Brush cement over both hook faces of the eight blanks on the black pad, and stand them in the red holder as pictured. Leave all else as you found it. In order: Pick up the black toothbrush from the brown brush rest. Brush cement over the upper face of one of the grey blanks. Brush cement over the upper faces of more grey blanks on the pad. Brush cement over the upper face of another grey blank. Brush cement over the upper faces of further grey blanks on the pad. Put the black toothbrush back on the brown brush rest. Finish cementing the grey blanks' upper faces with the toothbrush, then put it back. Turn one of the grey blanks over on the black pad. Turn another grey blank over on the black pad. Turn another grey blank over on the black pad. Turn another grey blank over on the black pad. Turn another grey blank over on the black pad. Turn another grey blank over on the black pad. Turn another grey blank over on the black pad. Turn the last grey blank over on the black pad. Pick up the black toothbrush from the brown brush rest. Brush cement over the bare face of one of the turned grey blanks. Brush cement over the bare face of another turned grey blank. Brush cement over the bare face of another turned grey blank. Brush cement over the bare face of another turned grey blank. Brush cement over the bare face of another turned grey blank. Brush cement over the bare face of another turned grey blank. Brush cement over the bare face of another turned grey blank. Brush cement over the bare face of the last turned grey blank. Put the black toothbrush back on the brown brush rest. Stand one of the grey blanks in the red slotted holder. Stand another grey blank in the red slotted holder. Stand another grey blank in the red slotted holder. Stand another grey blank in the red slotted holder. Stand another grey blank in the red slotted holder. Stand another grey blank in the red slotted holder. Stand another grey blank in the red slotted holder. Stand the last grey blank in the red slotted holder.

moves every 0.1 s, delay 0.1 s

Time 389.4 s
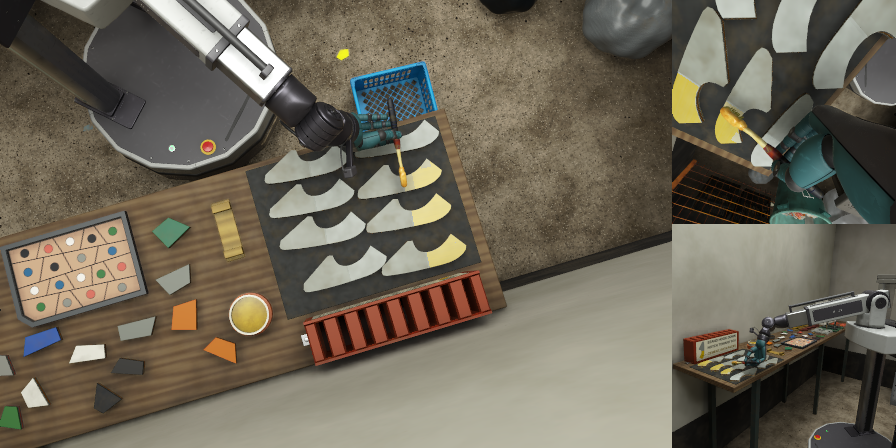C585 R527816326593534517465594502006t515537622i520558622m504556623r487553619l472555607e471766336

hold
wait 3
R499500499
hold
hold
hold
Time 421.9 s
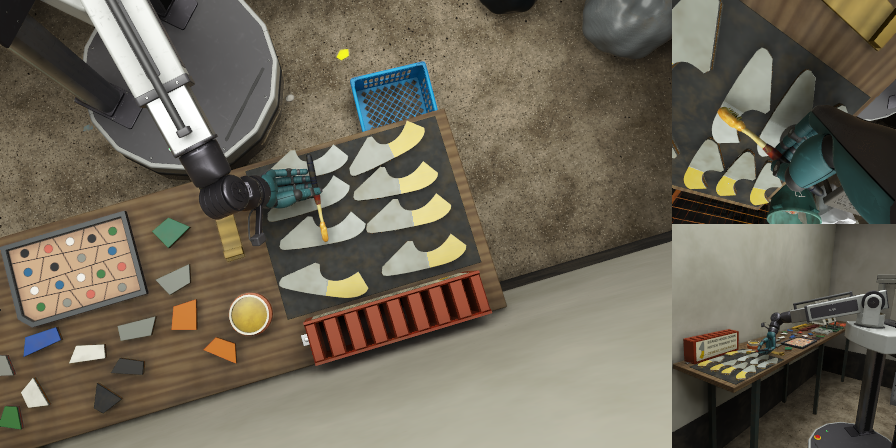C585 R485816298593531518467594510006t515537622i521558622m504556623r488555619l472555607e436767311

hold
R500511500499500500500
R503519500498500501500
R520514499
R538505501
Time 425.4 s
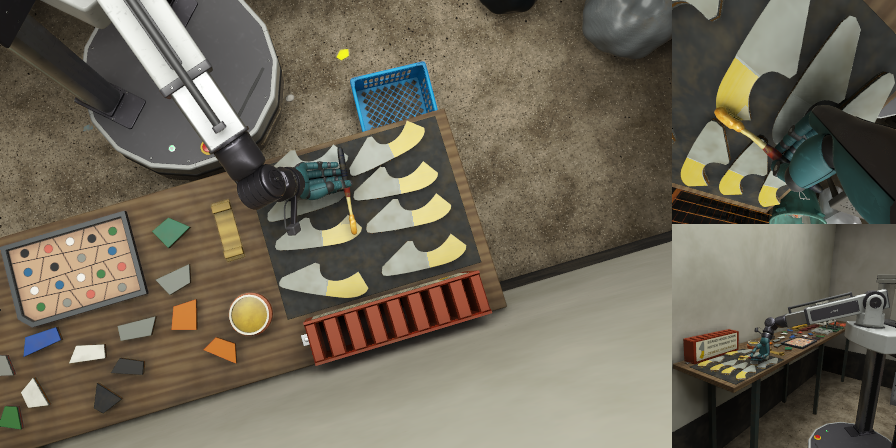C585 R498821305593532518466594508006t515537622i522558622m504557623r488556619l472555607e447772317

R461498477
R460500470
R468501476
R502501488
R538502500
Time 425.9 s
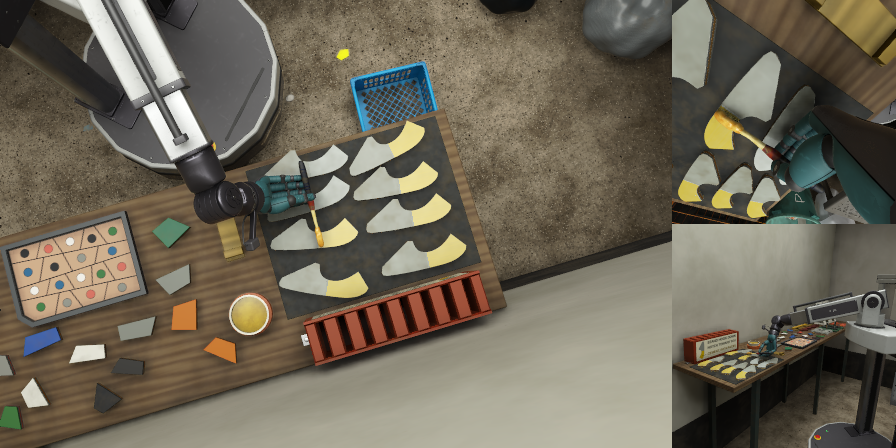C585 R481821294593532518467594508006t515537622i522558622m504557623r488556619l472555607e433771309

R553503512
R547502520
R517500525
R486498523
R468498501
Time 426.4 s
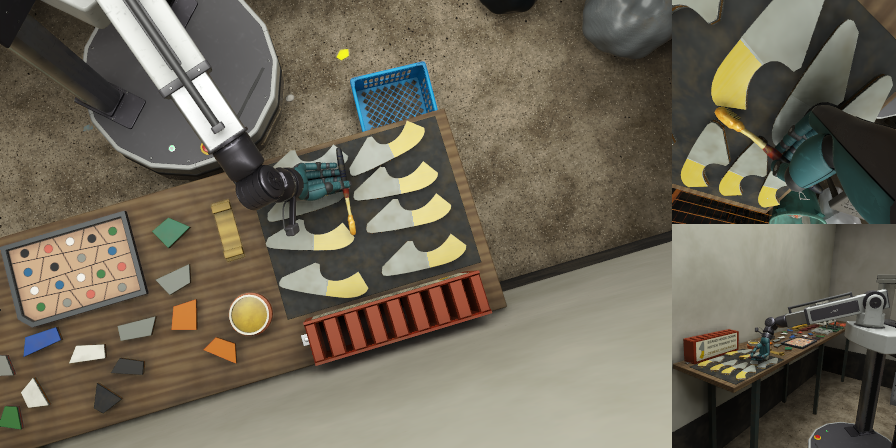C585 R497821304593532518466594508006t515537622i522558622m504557623r488556619l472555607e446771317

R461498477
R461500473
R467501481
R486501491
R505498499
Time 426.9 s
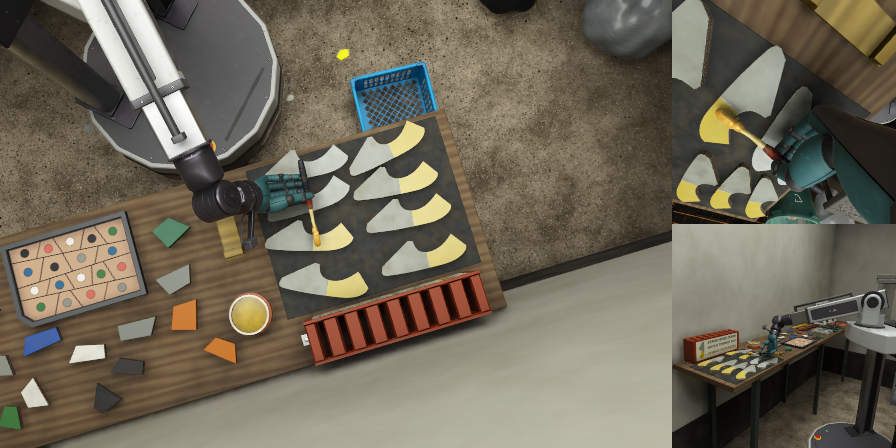C585 R480821295593532518467594508006t515537622i522558622m504557623r488555619l472555607e432771310

R512486499
R507475494
R490478482501501500500t501516494i499492498
R474487470502503500500
R468492463
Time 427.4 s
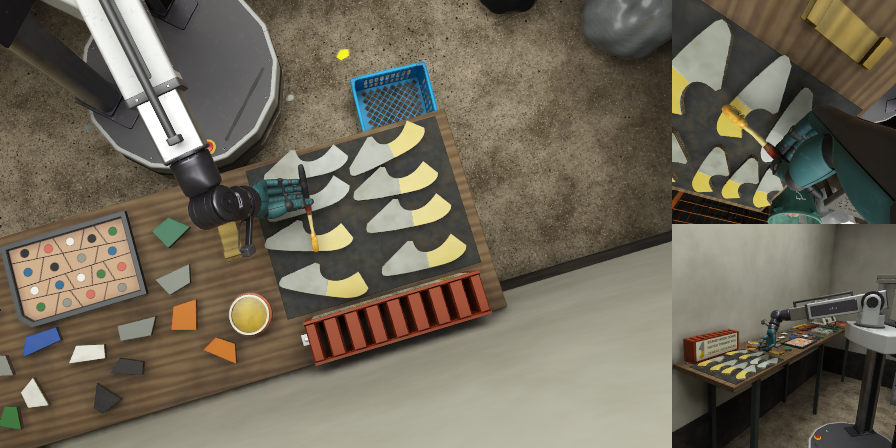C585 R479812290593532517466594510006t516537622i521560622m504556623r488554619l472555607e433765306

R467494463501502500500
R466495462501503500500t500515494
R466495462501503500500
R467494463501502501500
R468496464501502501500
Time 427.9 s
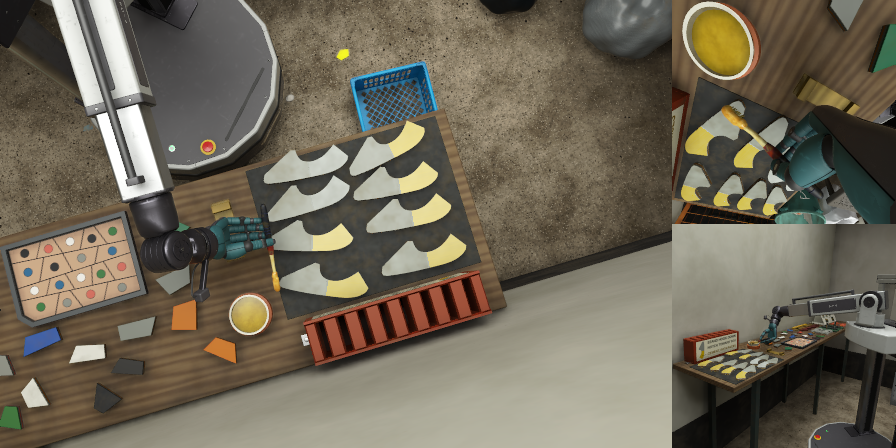C585 R458809267594532513466593514006t516537622i521559622m504556623r488554619l472555607e414762285

R473503468501502500500
R478510472501502500500
R488515481
R497517490
R501512497t499515494i499491498
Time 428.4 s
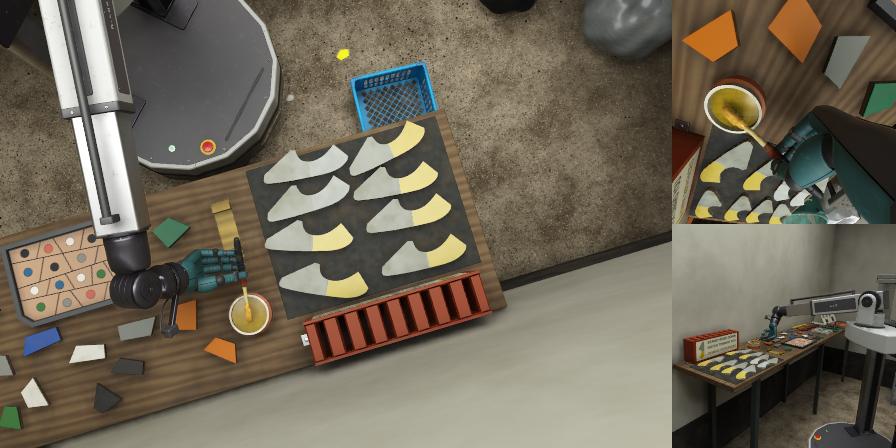C585 R448814255594532512467593516006t516537622i521559622m504556623r488555619l472555607e406767272

hold
hold
hold
R501490502500501501500
R501481504
R500480508
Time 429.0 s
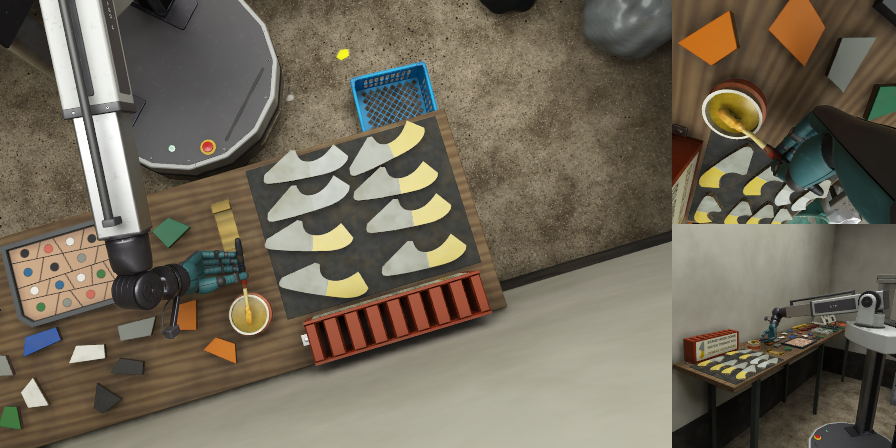C585 R448812255594533511466593516006t515537622i520558622m504556623r488555619l472555607e406764274

R499484510
R499491507
hold
hold
hold
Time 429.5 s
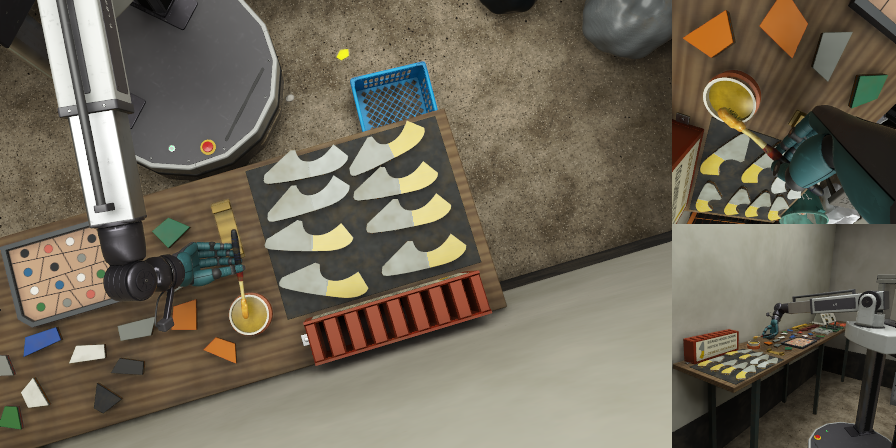C585 R447807258594533511466593516006t515537622i520558622m504556623r488555619l472555607e406760277

B496500500
B483500500
B468501500
B456501500
Ri500494498 B451501500
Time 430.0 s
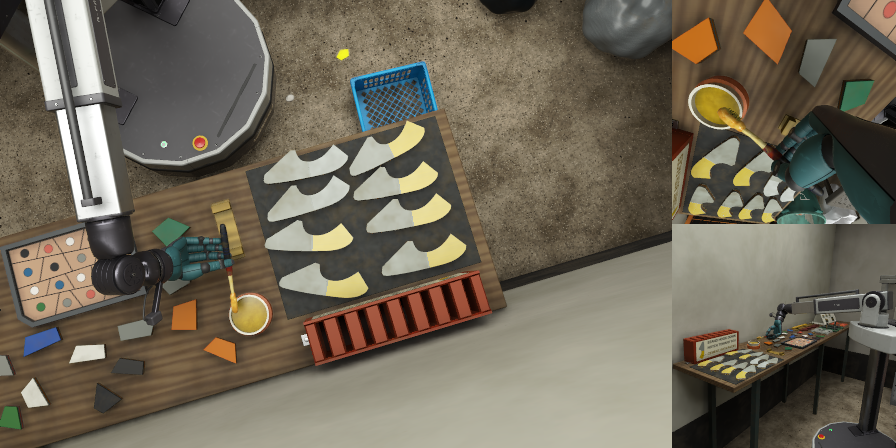C585 R439807262594533511466593516006t515537622i520558622m504556623r488555619l472555607e400760280

B454501500
B465501500
B481500500
hold
hold
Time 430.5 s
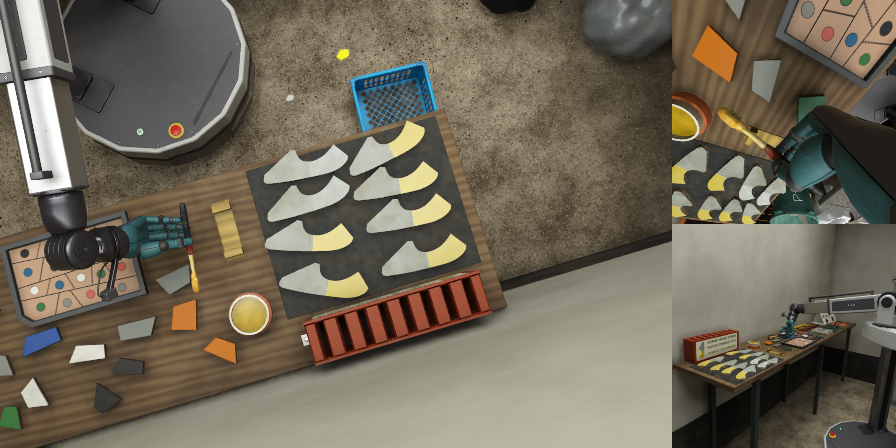C585 R422806271594532511466593516006t515537622i521558622m504556623r488555619l472555607e382760289

hold
hold
hold
hold
hold
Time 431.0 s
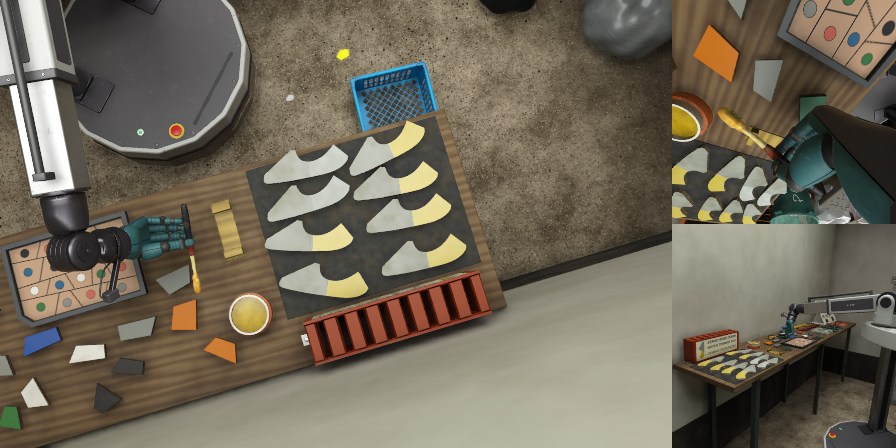C585 R423807271594533511466593516006t515537622i521558622m504556623r488555619l472555607e381760289

R508501506
R517502513500499500500
R526502520499498500500
R533503526499498500500
R536503529499498500500
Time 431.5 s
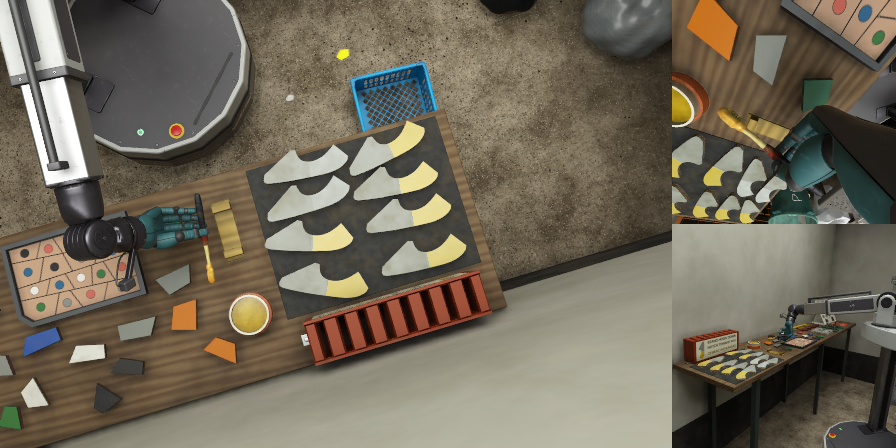C585 R431808278594533512466593515006t515537622i521558622m504556623r488555619l472555607e387761294

R537503530499498500500
R538504530499498500500
R538504530499498500500
R537504530499498500500
R537504530499498499500
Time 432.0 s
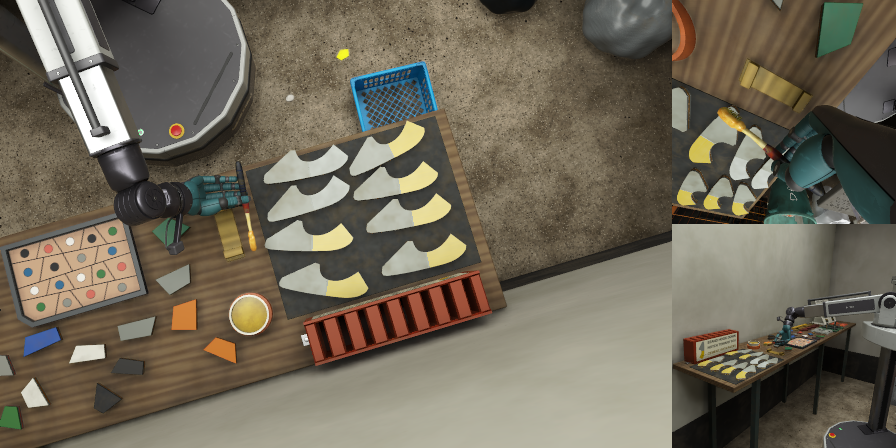C585 R452810294593533515465593511006t515537622i521558622m504556623r488555619l472555607e403762309

R537504530499498499500
R537505530499498500500
R536508528499498500500
R533511526
R525511519
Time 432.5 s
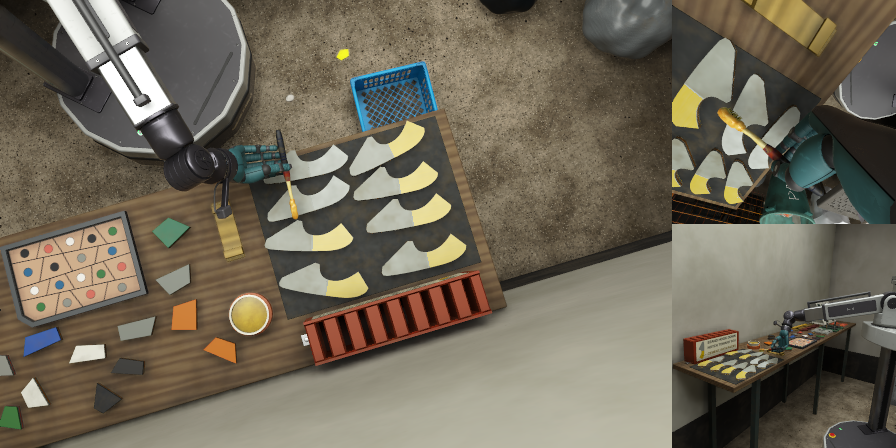C585 R471813310593533517466594508006t515537622i521558622m504556623r488555619l472555607e420764323

R517508513r500497499
R508504506
hold
hold
hold
hold
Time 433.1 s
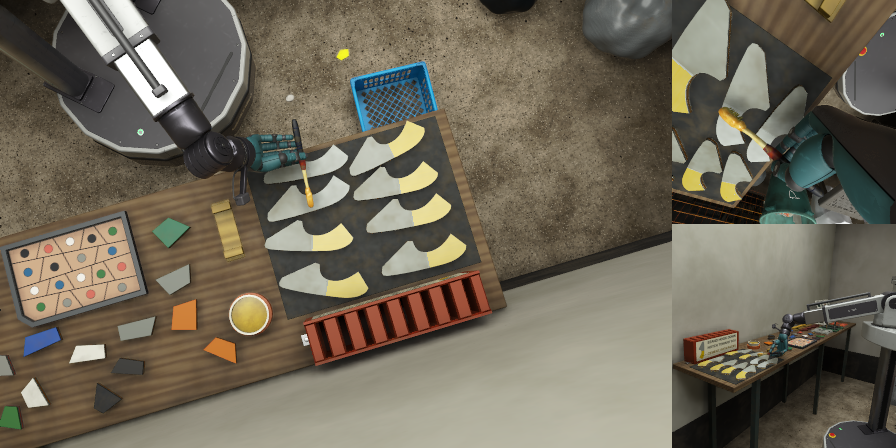C585 R477816315593532517466594508006t515537622i521558622m504556623r487554619l472555607e426767328

hold
R500501499
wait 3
R501510500499500500500
R505519500499499501500
R521514502
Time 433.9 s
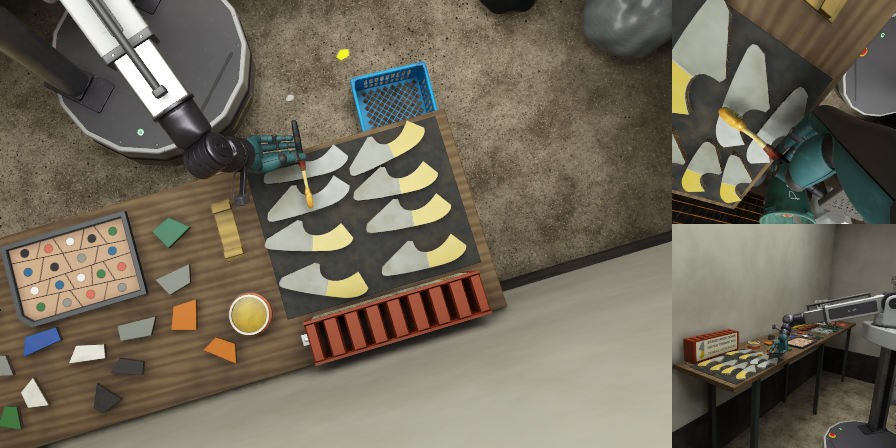C585 R477818315593532517466594508006t515537622i521558622m504556623r487554619l472555607e426769328

R537505505
R545502516
R540501525
R512499528
R482498520
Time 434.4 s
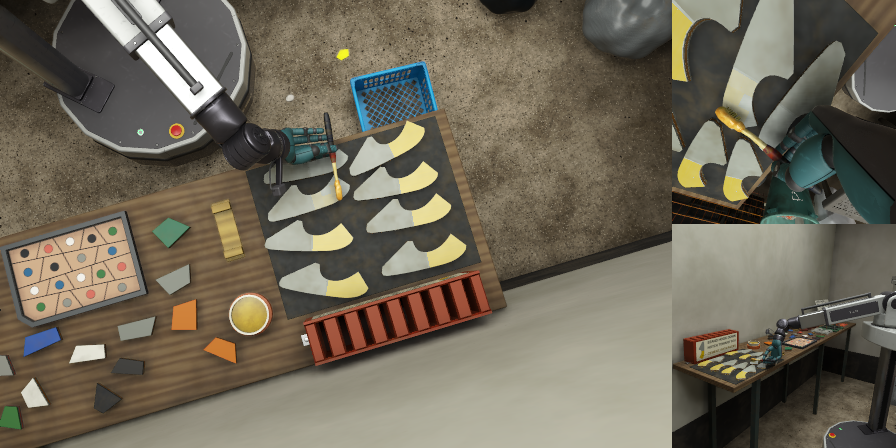C585 R495822322593533518465593507006t514536622i521558622m504556623r487555619l472555607e442772332

R467497495i500495499m501495498r501496498
R466498469
R467500462
R474502470500500500500r500498499
R503502489
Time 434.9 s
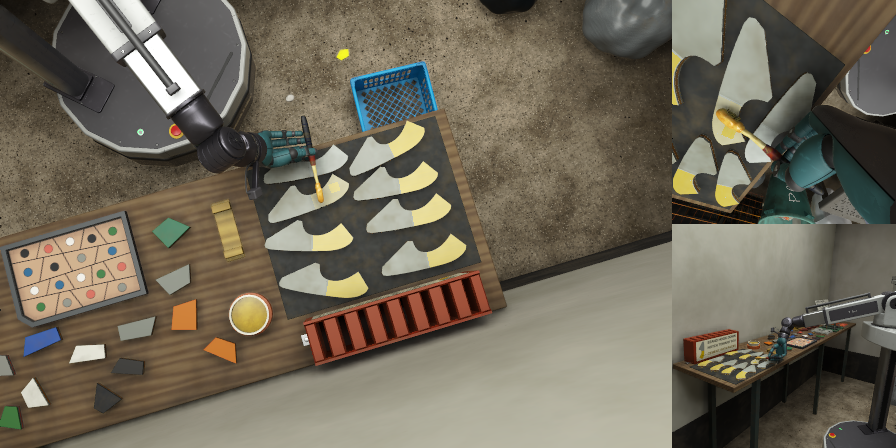C585 R479821315593533518465594507006t514536622i521558622m505556623r488554619l472555607e427771326

R536502508
R550502522
R543502529
R512500528
R483498521
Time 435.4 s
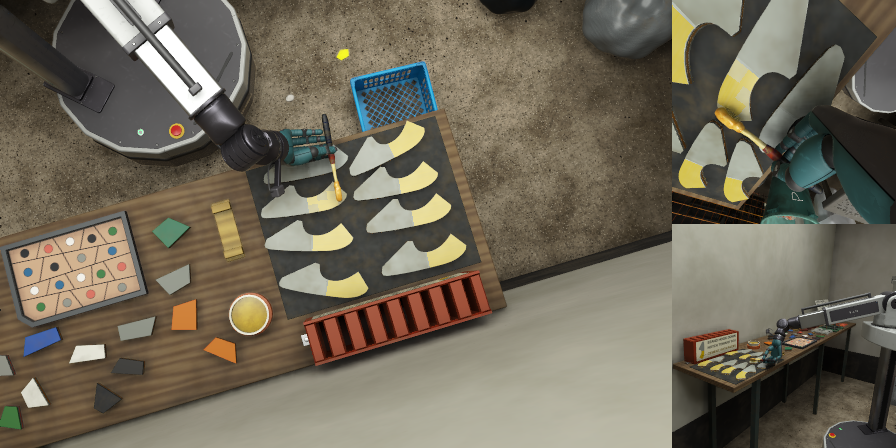C585 R495822323593533518465594507006t514536622i521558622m505556623r487555619l472555607e441772335

R468497495
R466498470
R468500463
R475502471
R505502490
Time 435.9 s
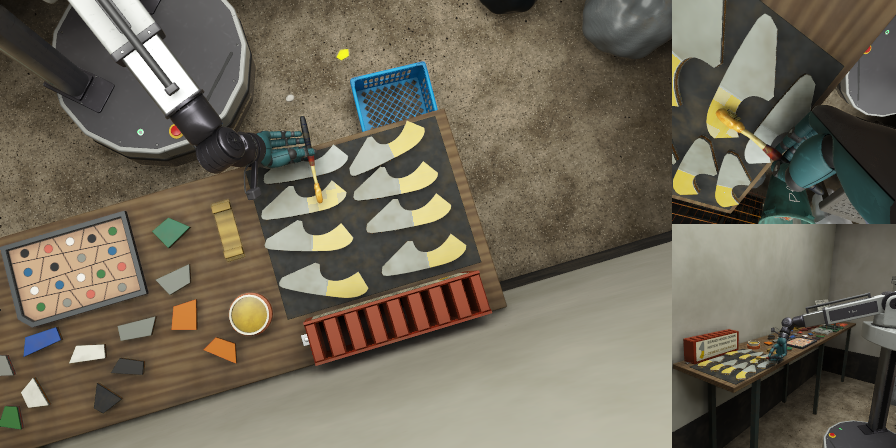C585 R480821317593533518465594507006t514536622i521558622m505556623r487555619l472555607e428771329

R534502506
R531502509
Rt501517493
R502500500
hold
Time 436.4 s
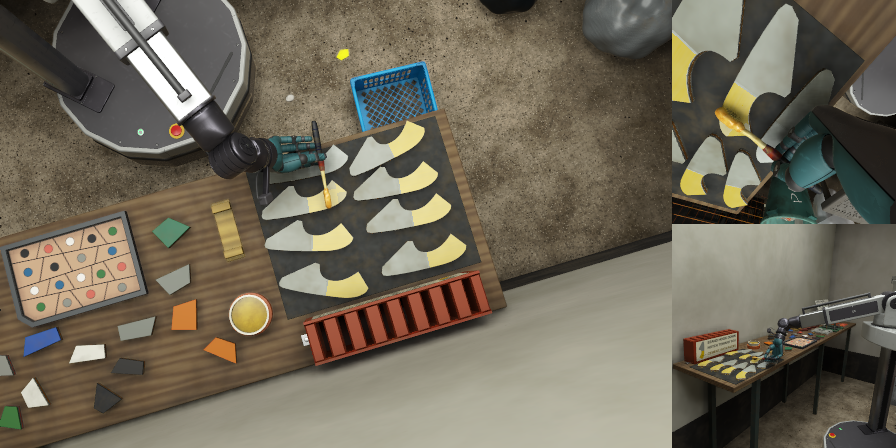C585 R487822316593533518465593507006t514536622i521558622m505556623r487555619l472555607e435772328

hold
R500500500
R509500504
R524501511
R520500518
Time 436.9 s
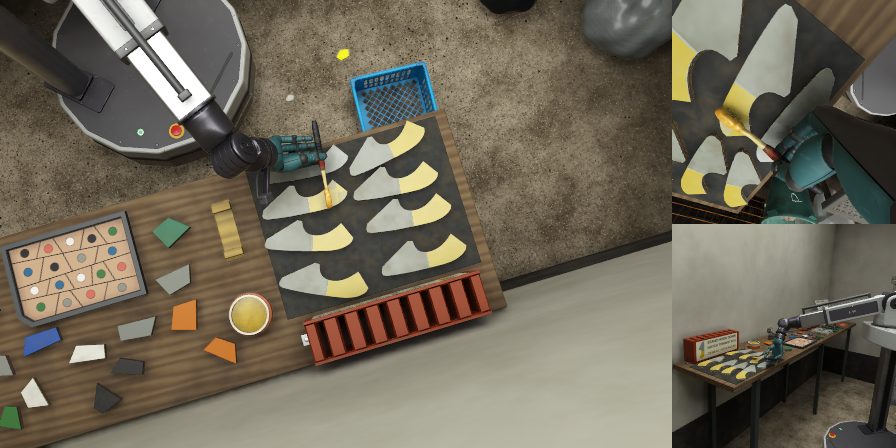C585 R490821317593533518465594507006t514536622i521558622m505557623r487555619l472555607e439772329

R495499524501500500500
R474498511
R465497484
R463499467
R463501467
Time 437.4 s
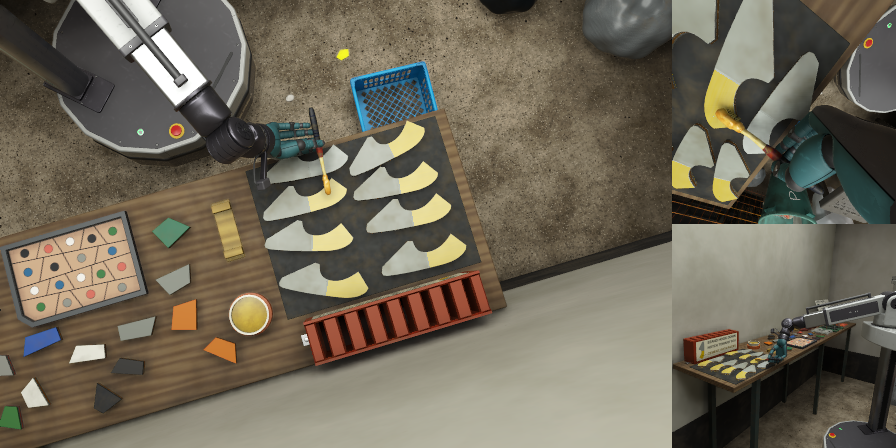C585 R482821319593533518466594507006t514536622i521558622m505556623r487555619l472555607e428771329

R485502481500500500500
R522503497
R547503511
R551502521
R532500526t502516494i500495499r501496498
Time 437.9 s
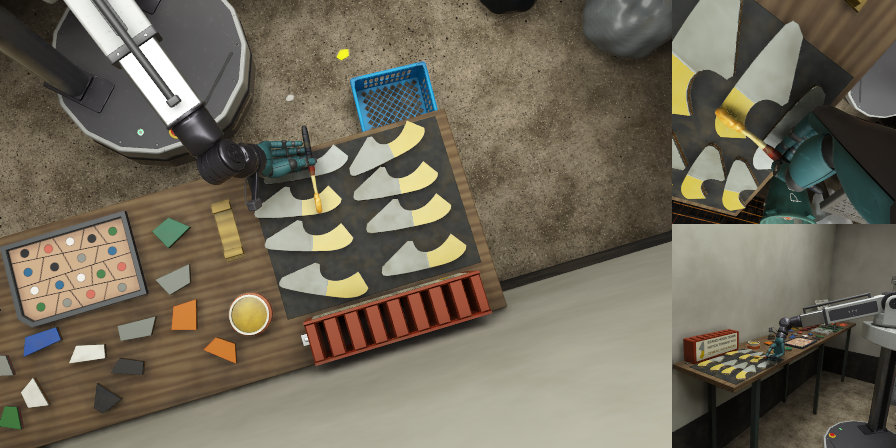C585 R488822316593533518466594507006t514536622i521558622m505557623r487555619l472555607e437772328

R499498527
R474497511
R465498484
R463500469
R464501472
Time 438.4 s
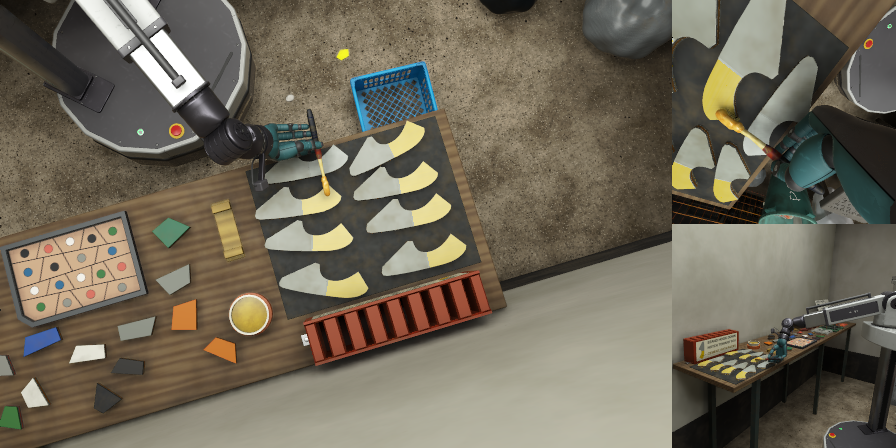C585 R481821318593533517466594507006t515536622i521558622m505556623r488555618l472555607e427771329

R476501484
R498501496
R511493501
R512479499
R502476487501501500500t502517493r500498499
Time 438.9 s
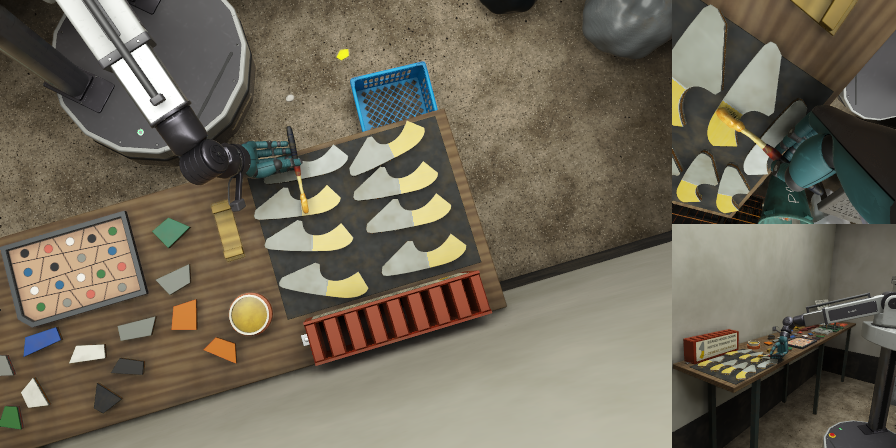C585 R476818313593533518466594507006t515537622i521558622m505556623r488554618l472555607e425768326

R489483469
R481491457501502500500
R478495454501502500500
R478495455501502500500
R477495455501502500500
